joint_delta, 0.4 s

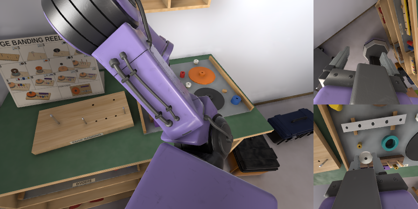R joints 143 -10 -57 129 65 -57 -27, 291 -486 898, 0 -1 -100, -71 -71 1, 39. L joints 165 -13 -11 120 35 -57 -6, 428 277 950, 0 0 -100, 0 -100 0, 94. Torso joints 674. Base. Head -62 51. Camera 86 -67 1385, 30 -56 -77, -88 -47 0

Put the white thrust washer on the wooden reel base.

R563430683452434496758462 L500500500499500499500500 B500500500
